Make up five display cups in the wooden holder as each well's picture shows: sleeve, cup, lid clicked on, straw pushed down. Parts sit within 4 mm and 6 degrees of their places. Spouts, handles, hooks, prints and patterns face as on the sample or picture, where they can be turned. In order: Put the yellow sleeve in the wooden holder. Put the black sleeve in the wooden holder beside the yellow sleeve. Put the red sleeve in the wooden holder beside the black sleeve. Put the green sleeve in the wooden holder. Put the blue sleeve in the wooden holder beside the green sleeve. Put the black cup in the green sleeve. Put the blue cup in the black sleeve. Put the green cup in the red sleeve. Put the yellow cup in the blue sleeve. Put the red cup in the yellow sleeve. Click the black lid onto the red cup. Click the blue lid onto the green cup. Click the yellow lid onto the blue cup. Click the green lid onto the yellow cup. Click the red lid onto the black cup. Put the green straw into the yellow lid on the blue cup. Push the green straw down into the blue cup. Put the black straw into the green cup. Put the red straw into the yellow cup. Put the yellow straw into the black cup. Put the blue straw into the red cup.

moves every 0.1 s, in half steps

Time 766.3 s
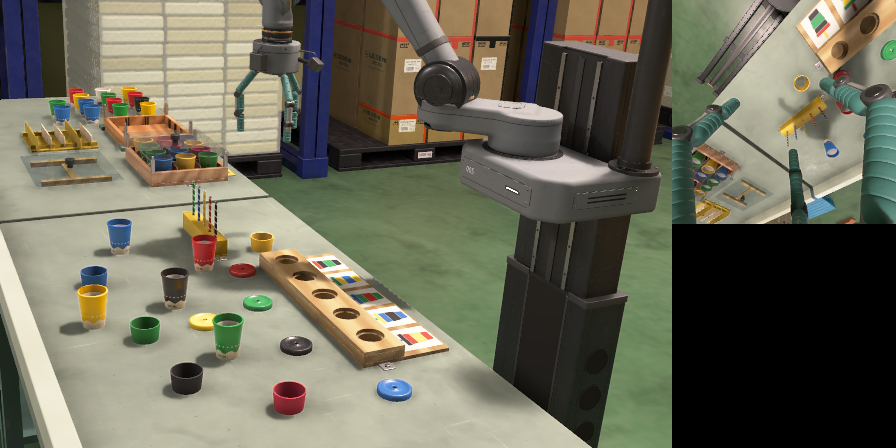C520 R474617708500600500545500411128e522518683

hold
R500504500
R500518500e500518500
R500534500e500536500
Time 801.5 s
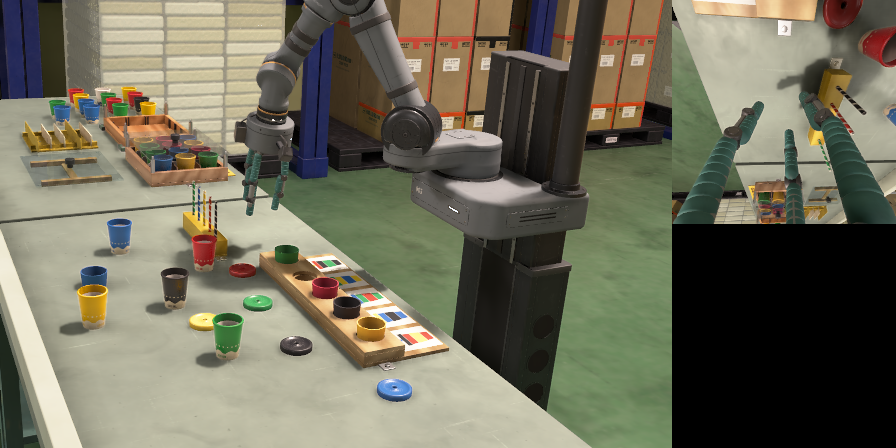C520 R467654700487598513469509405064e513536679

hold
R502486498
R503468494500498500500
R501444486500490502500
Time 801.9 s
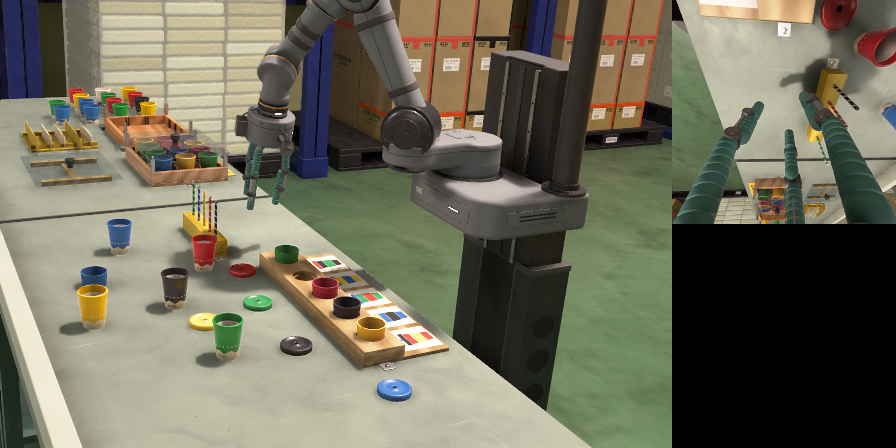C520 R468649699487598513470509405064e516535678

R492428474502482502500
R472434454502478502500
R448458438501474504500
R429490430501472504500
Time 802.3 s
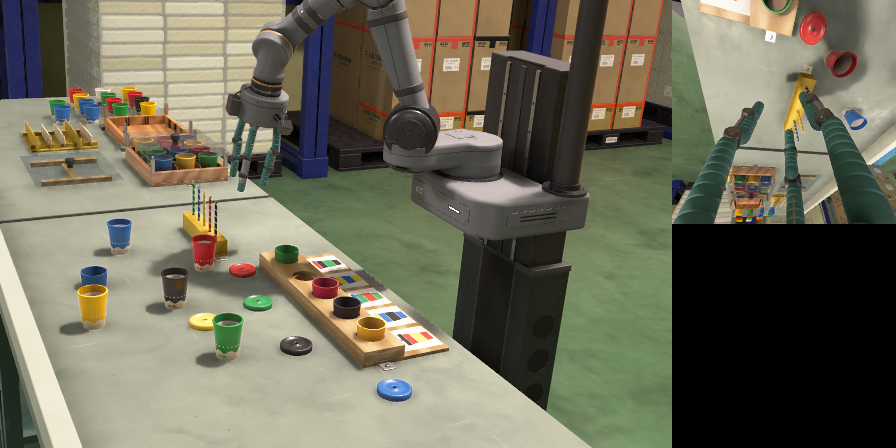C520 R460637688481598512487509401064e522532673

R421512429501472504500
R421524431501474504500
R421526431501474506500
R421528431501472506500
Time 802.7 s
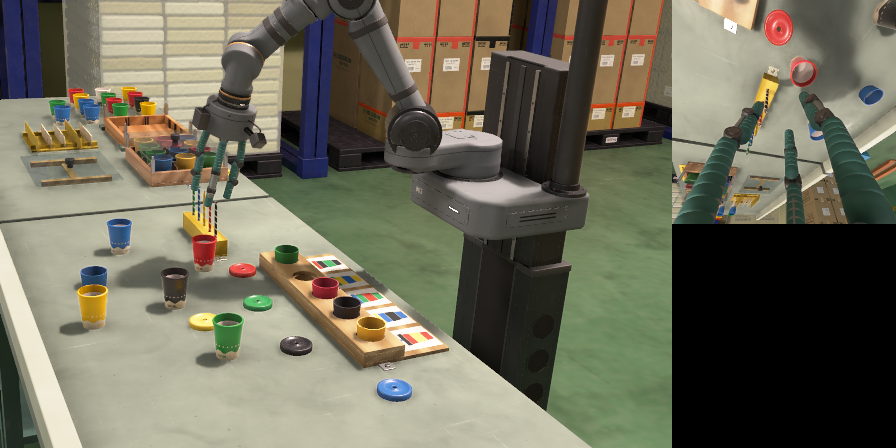C520 R443642673477597509507511401064e510537668

R423528431501472506500
R423528431501472506500
R421526431501472506500
R421528431501474508500
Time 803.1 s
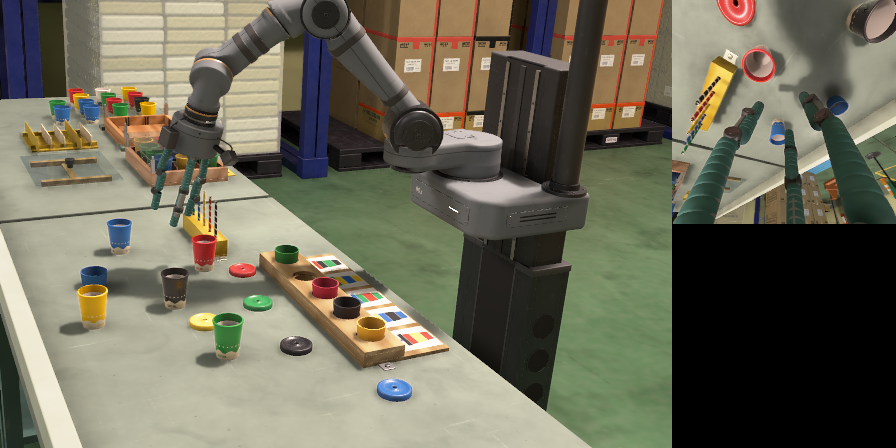C520 R426648658473596505527513405064e498546662

R421528433501474508500
R421528433501472506500
R423530433501472506500
R424536437499474508500
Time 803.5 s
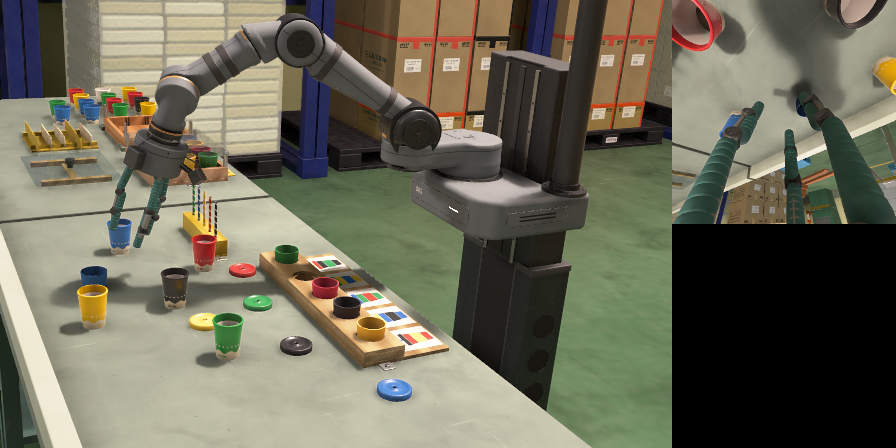C520 R410655643469595501545515412064e486559657

R427538442499474508500
R441538457501478506500
R460536474499486504500
R476528487499492504500
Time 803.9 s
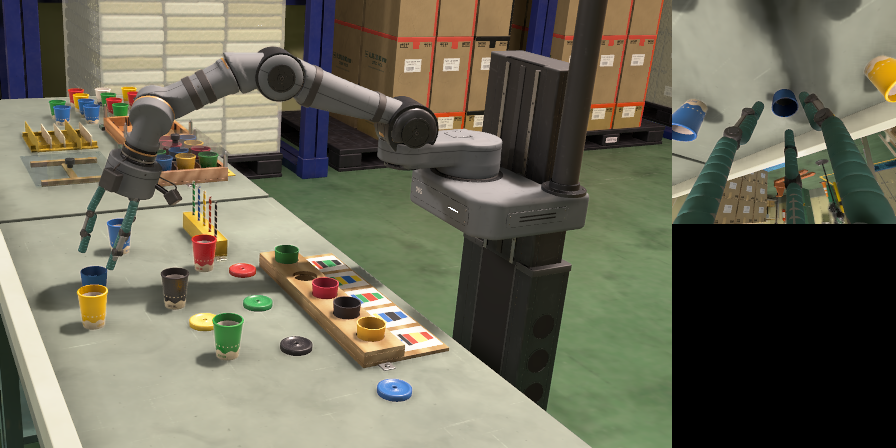C520 R399663635467594497556517419064e478574654

R487516496
R492508499
hold
hold
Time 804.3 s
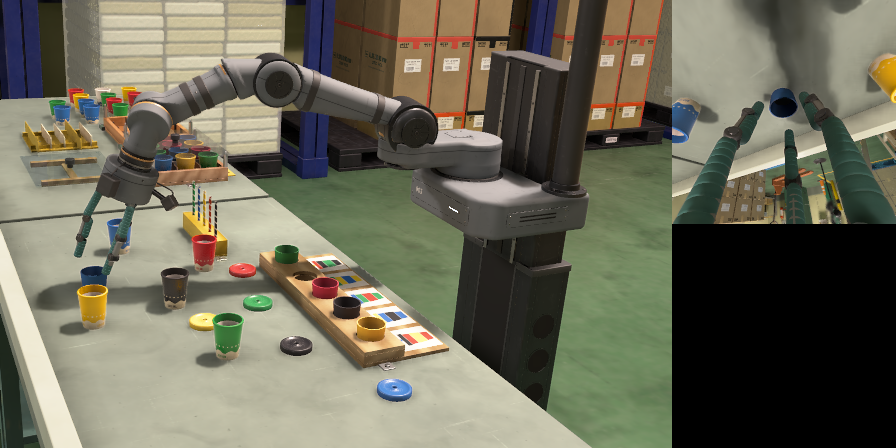C520 R397664634466594496557518420064e477577654

hold
R498506500
R494516501
R490526500
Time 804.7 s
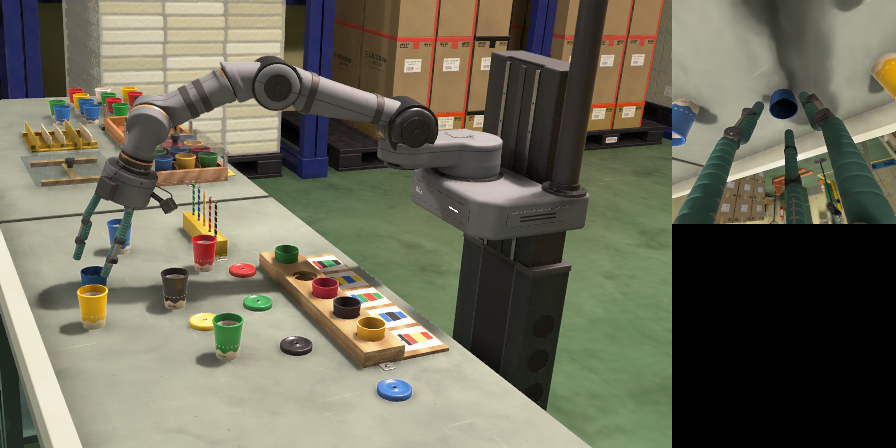C520 R397666635466594496557518419064e476579654

R488532500
R490528500
R492518501
hold
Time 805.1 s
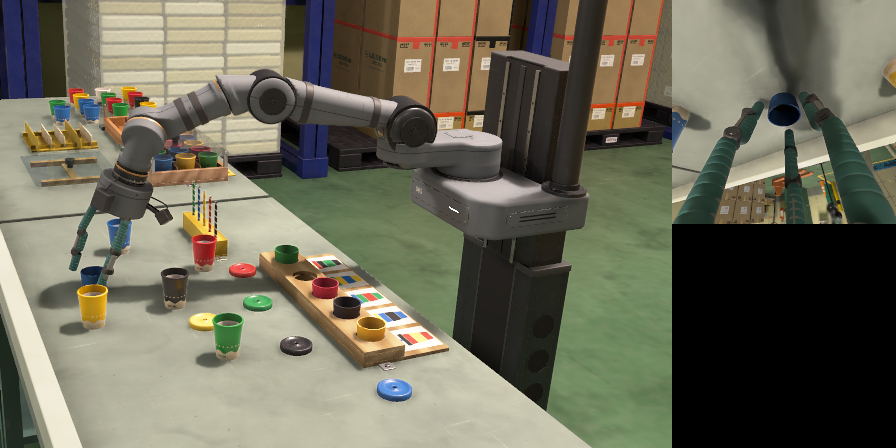C520 R395671635466594496557518420064e474585654

R500502500
hold
R500500500500500500484
hold
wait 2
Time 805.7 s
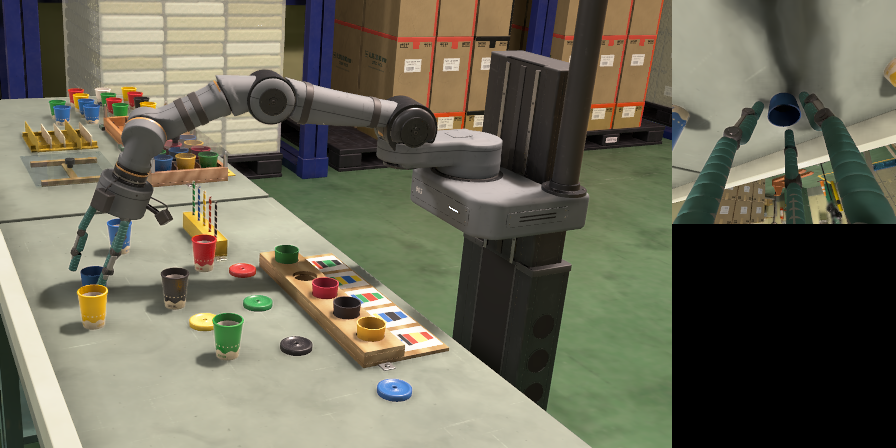C520 R395671635466594496557518420064e474585654

hold
hold
hold
hold
hold
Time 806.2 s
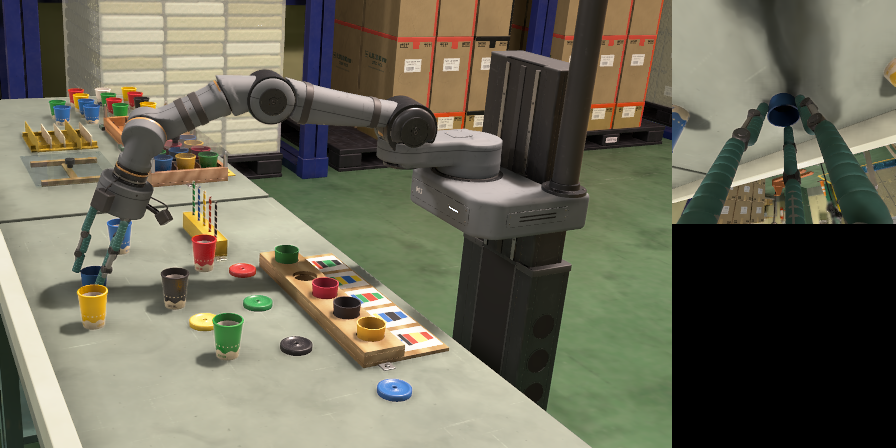C520 R395671635466594496557518420049e474585654

R500500500500500500497
hold
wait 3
R502486500
R510470500500502500500
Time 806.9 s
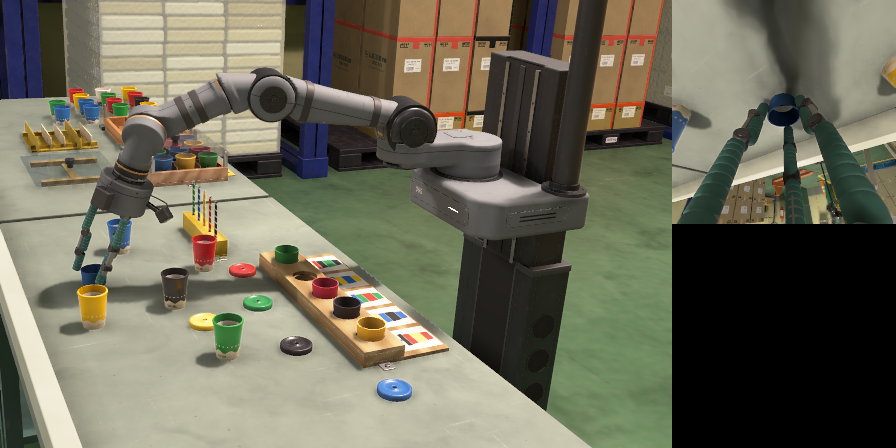C520 R395669635466594496557518419049e474584654

R538460503500506500500e531430487
R568458504500512500500
R593468505500514500500
R606482507500516498500
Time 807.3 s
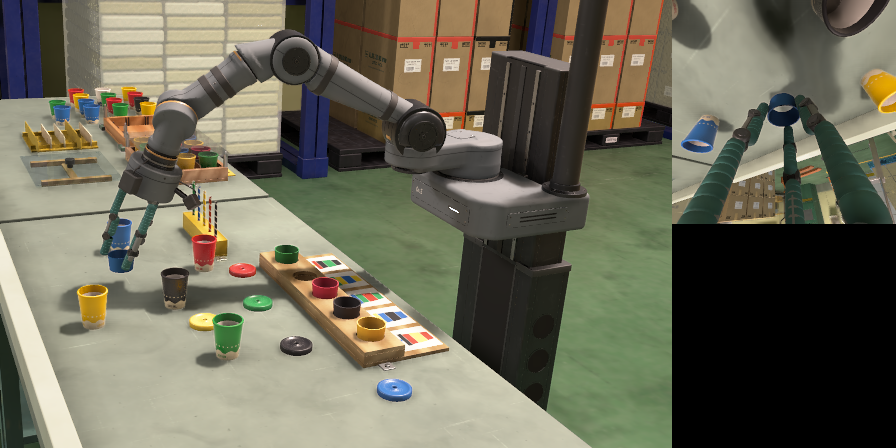C520 R411662636465594499549517415049e484566651

R610492510500518498500
R612496508500516498500
R612498508502516498500
R610498508503516496500
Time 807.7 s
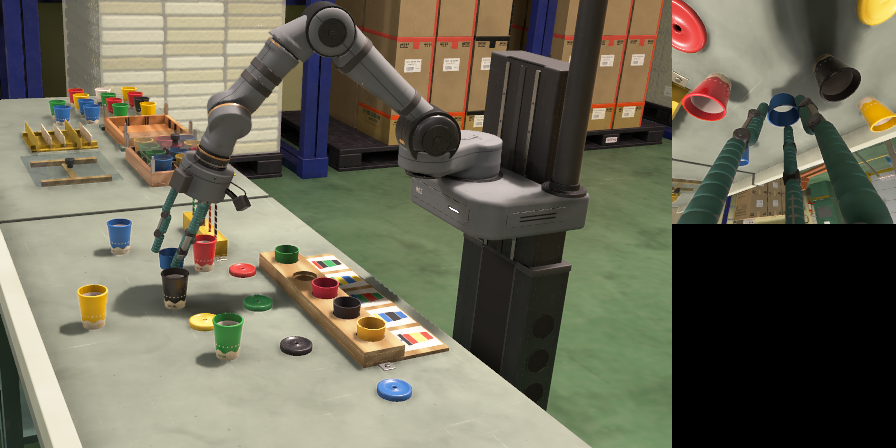C520 R435661638465593503539517409049e500552647

R610496508503518496500
R610496510502518498500e584474477
R610496508500516498500e585480481
R610496508500516498500
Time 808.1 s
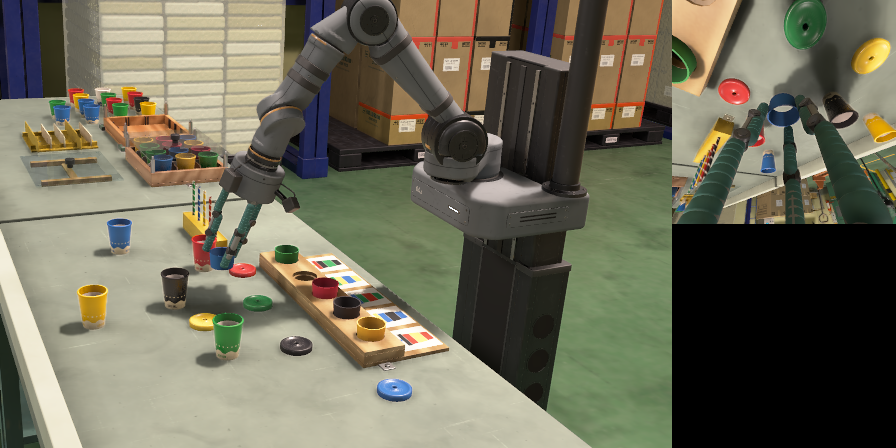C520 R459659639465594506528516405049e518545643

R610496510502518498500
R610498510502518498500
R610498508502516498500
R604500509502516498500
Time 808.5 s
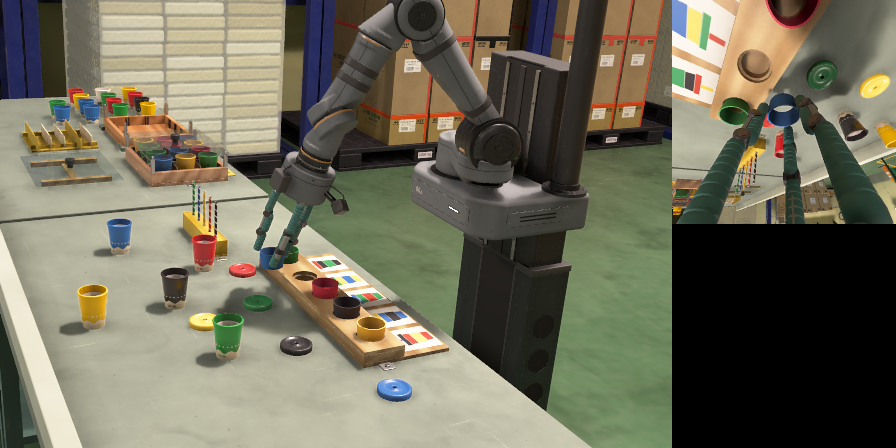C520 R483659641467594510516516403049e538542641

R588504508502514498500
R566508506502512498500
R540512503
R518512501
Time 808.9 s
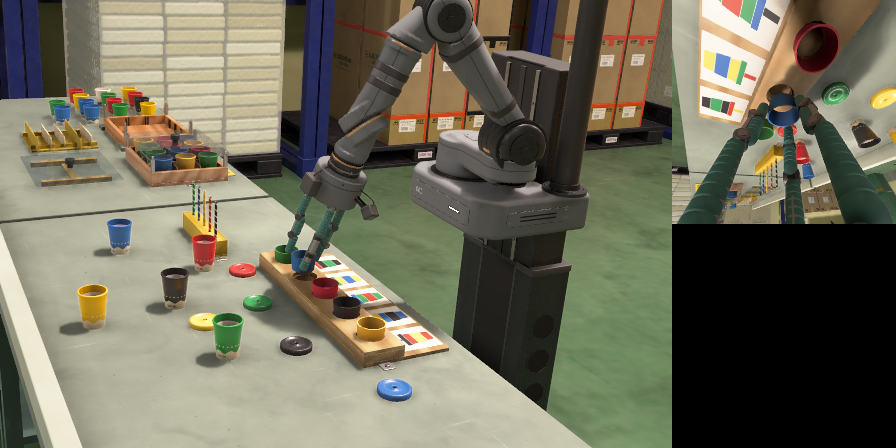C520 R496660642468594513509517402049e551542641

R506508501
hold
hold
R500510500
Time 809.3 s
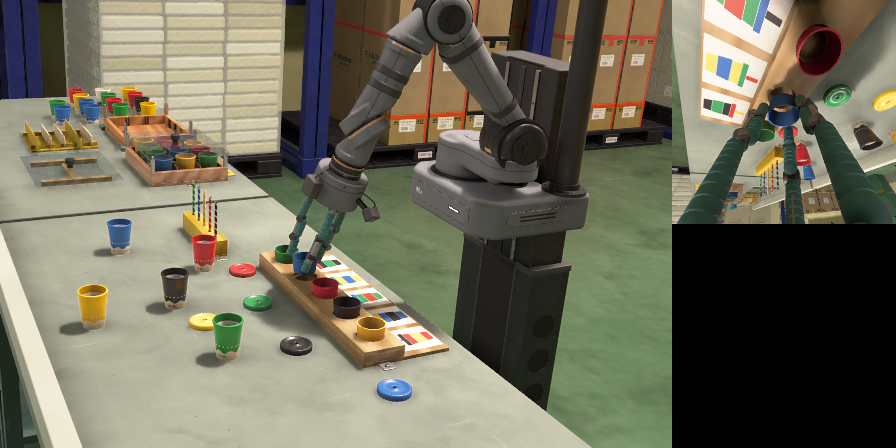C520 R496661643468594514509517402049e551542641

R502518498
R500518498
R500514500
R500512500498500500500
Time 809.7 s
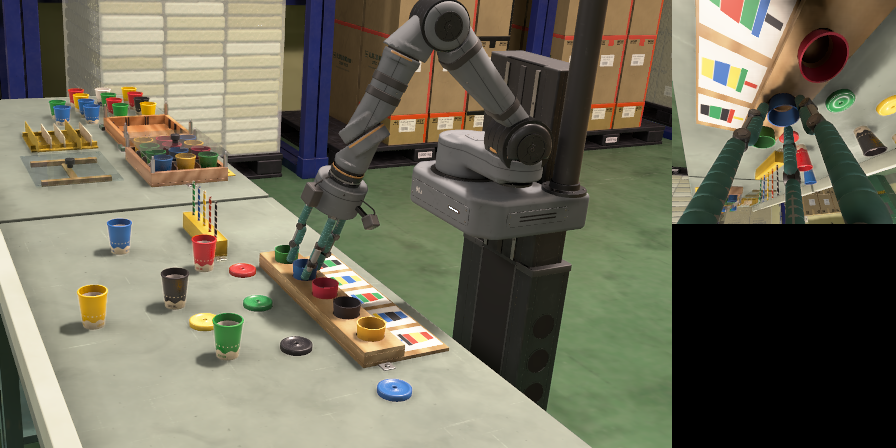C520 R496665642468594513510517402049e550545641

R500508500498500500515
hold
hold
hold
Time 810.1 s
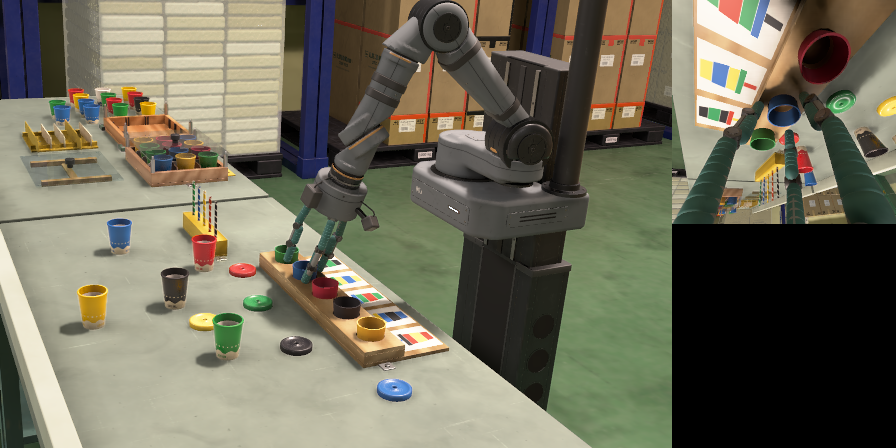C520 R496666642468594513509517402064e549546641

hold
hold
R505486497
R509472496
R503462492500500498500
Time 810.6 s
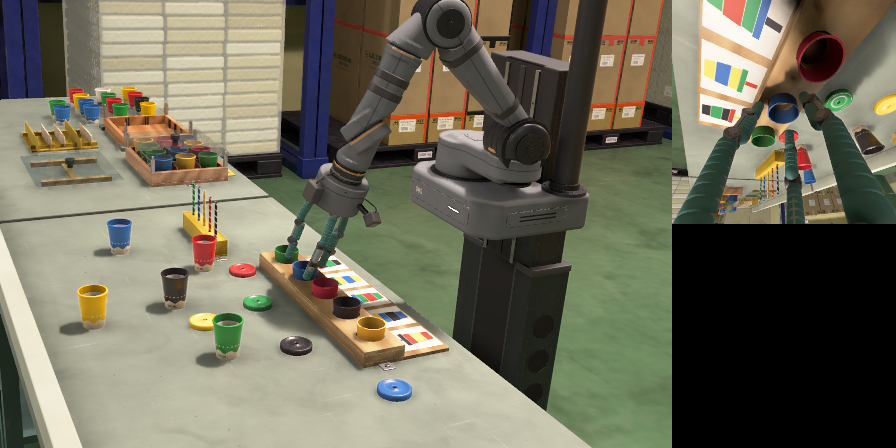C520 R497663642468594513510517402064e551543641

R490460486499500496500
R456468476497500491500
R425480468496502487500
R405492464493500484500
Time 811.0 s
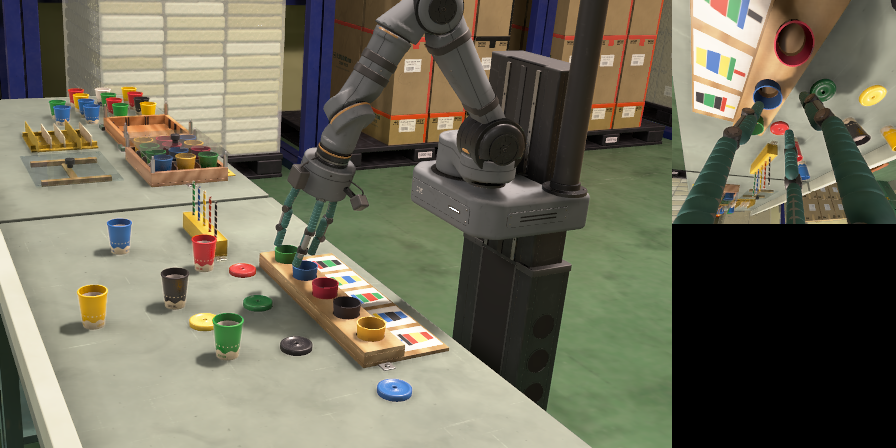C520 R489655637473596512510515402064e543538639

R399496463491500484500
R399496463492500486500
R397496461492500486500
R397498461490500486500
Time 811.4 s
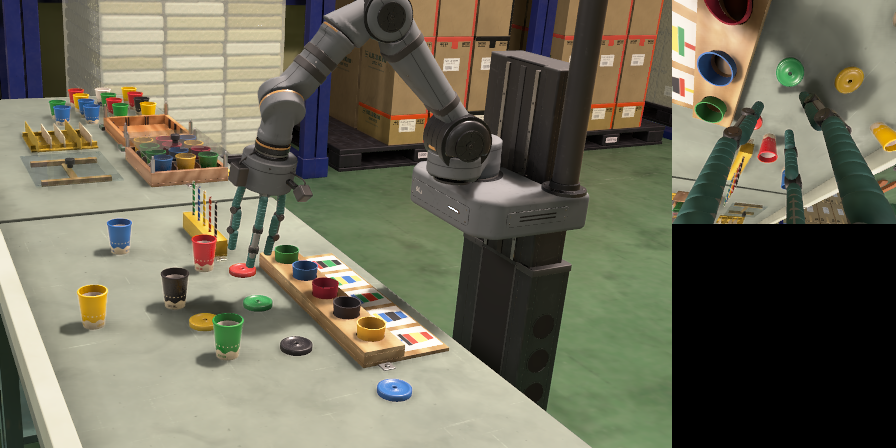C520 R467654629485599508511510401064e521544638

R395500461490500486500
R397500463492498486500
R401502464492498488500
R420506471492500490500
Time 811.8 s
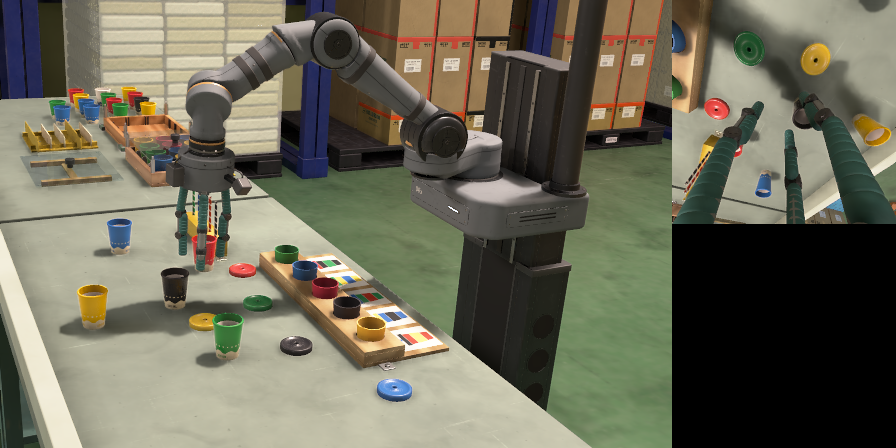C520 R445654620497600503512503401064e499557638

R441510479493500493500
R462510487
R481512492
hold
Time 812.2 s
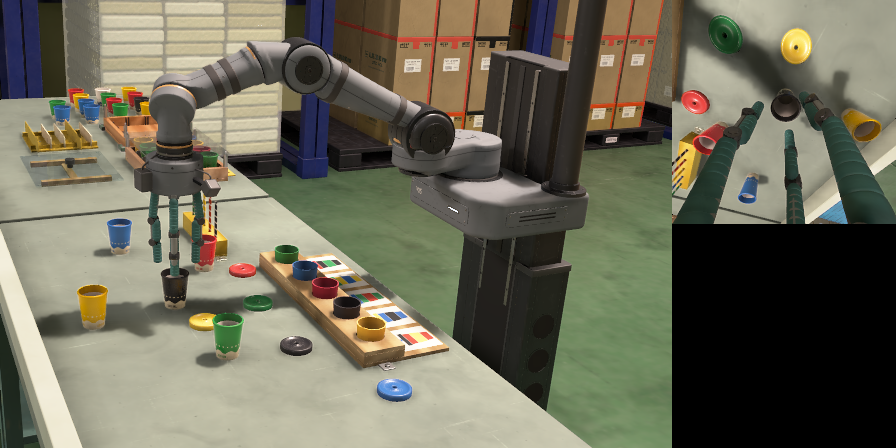C520 R437656617501600501512501401064e489568639

hold
R498500502
hold
R498502500
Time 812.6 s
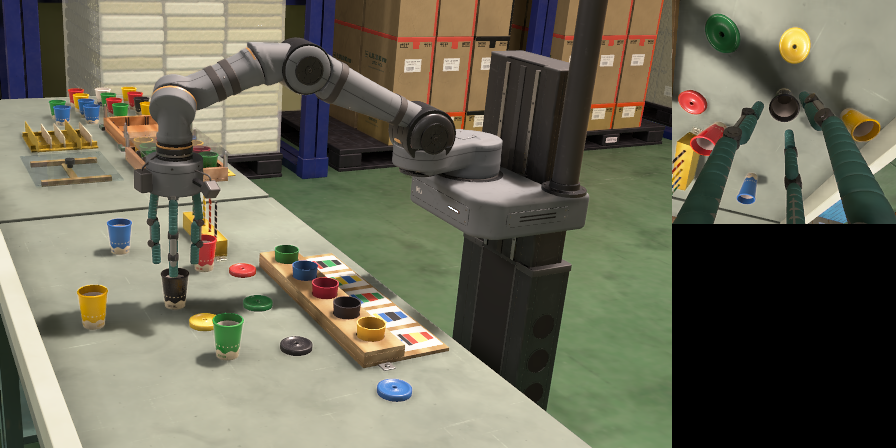C520 R436657617500600500512500401064e489568639

R500512500
R500522500
R500524500
R500522500
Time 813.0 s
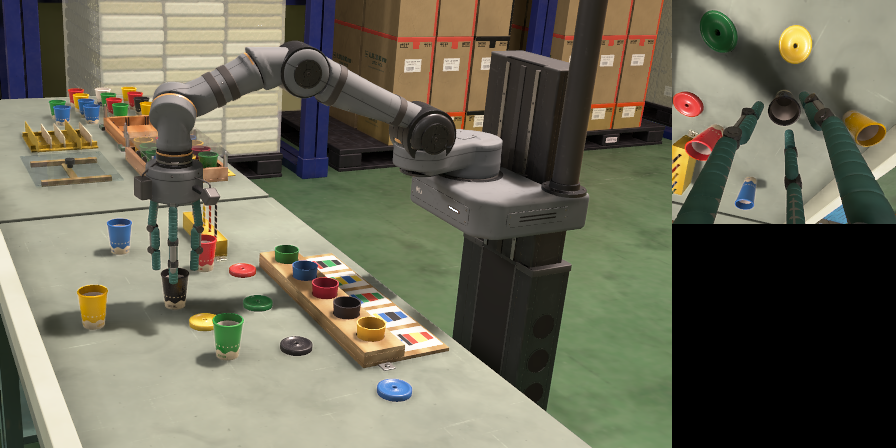C520 R436660617500600500512500401064e489569638

R500514500
hold
hold
R500500500500500500481
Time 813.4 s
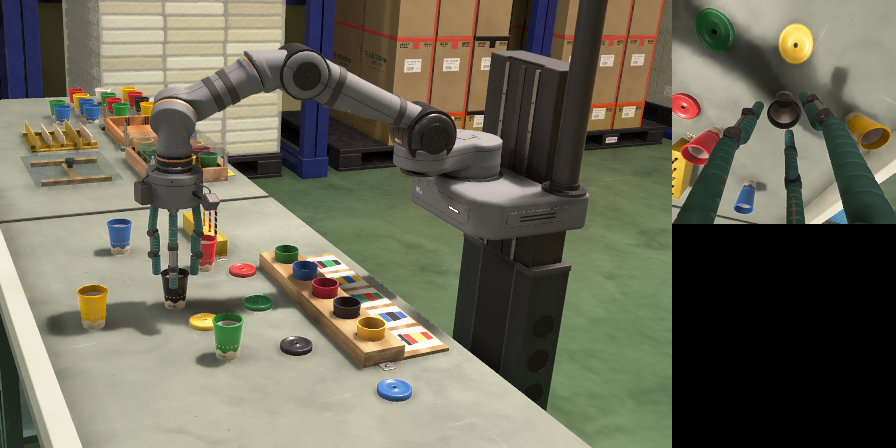C520 R436662617500600500512500401064e489570638

hold
hold
hold
hold
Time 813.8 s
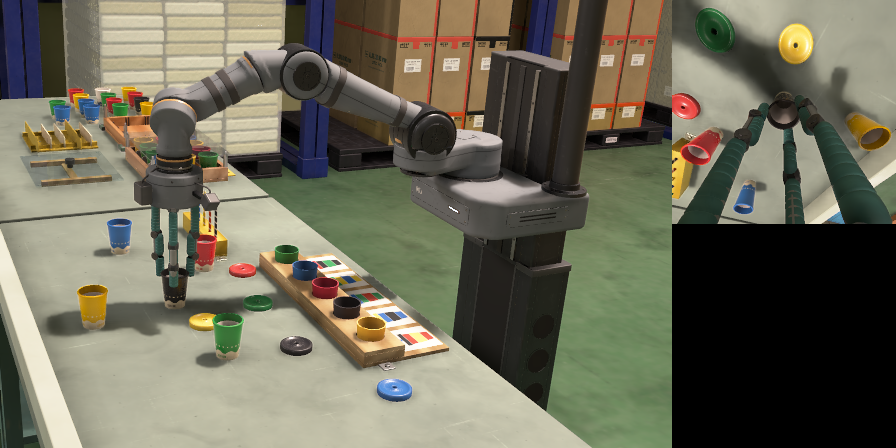C520 R436662617500600500512500401047e489570638

hold
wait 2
R509496508
R519490518
R537480533
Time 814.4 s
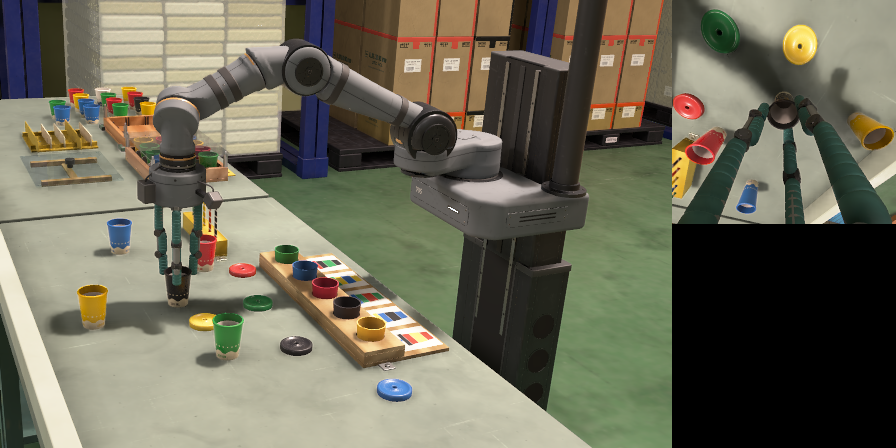C520 R438661619500600500512500401047e490567639

R552474548
R565470559
R568468561e558438527
R570468564e560446527
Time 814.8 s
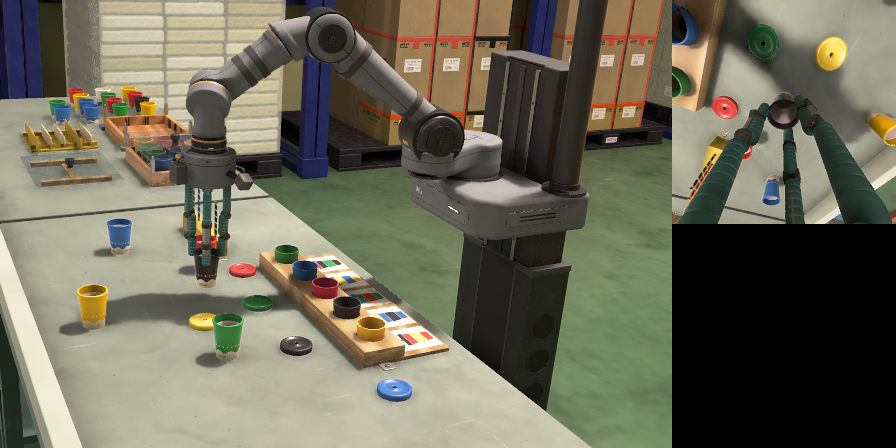C520 R451655631499600499512500401047e502552645

R570470562
R570470564
R570468564
R570468564
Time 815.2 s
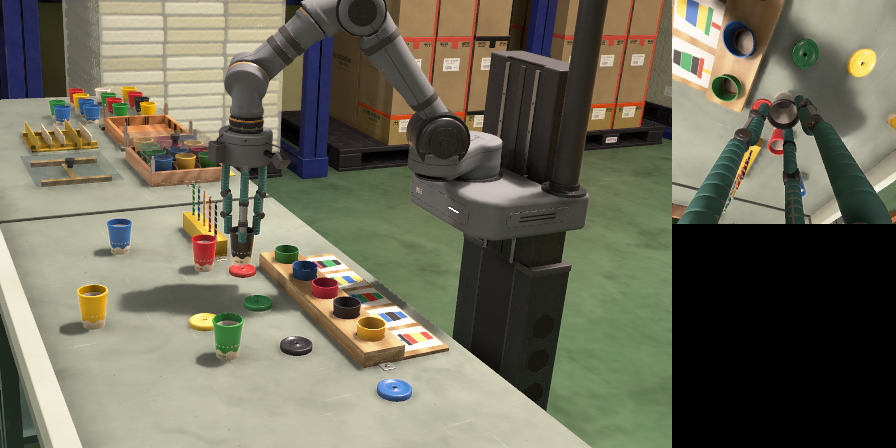C520 R466648645499600499512500401047e516541652

R570470564
R568476563
R562486560
R549500545
